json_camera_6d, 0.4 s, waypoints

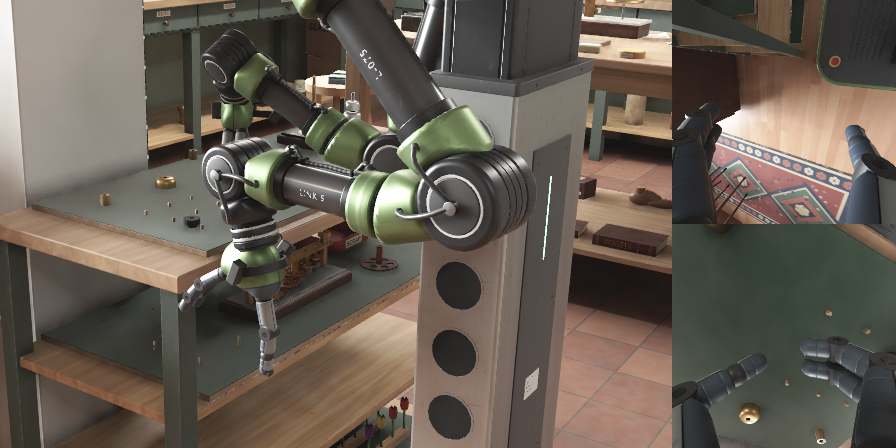R -181 -94 1867, -2 95 32, -8 32 -94, 31, tips 0 -25 130, 12 23 131, -12 24 131. L -146 147 1380, -34 80 50, 73 56 -39, 126, tips 0 75 145, 12 -74 147, -12 -74 147. Base. Camera 565, 3 -95 -31
{"right": {"position": [-0.181, -0.094, 1.867], "rotation": [0.997, 0.046, -0.066, -0.077, 0.321, -0.944], "gripper": 0.031, "thumb": [0.000, -0.025, 0.130], "index": [0.012, 0.023, 0.131], "middle": [-0.012, 0.024, 0.131]}, "left": {"position": [-0.146, 0.147, 1.380], "rotation": [0.594, -0.234, 0.770, 0.731, 0.556, -0.395], "gripper": 0.126, "thumb": [0.000, 0.075, 0.145], "index": [0.012, -0.074, 0.147], "middle": [-0.012, -0.074, 0.147]}, "base": [0.000, 0.000, 0.000]}

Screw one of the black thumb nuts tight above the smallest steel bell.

{"right": {"position": [-0.247, -0.025, 1.734], "rotation": [0.997, 0.047, -0.065, -0.077, 0.312, -0.947], "gripper": 0.031, "thumb": [0.000, -0.025, 0.130], "index": [0.012, 0.024, 0.131], "middle": [-0.012, 0.024, 0.131]}, "left": {"position": [-0.146, 0.147, 1.380], "rotation": [0.594, -0.235, 0.770, 0.732, 0.556, -0.395], "gripper": 0.126, "thumb": [0.000, 0.075, 0.145], "index": [0.012, -0.074, 0.147], "middle": [-0.012, -0.074, 0.147]}, "base": [0.000, 0.000, 0.000]}
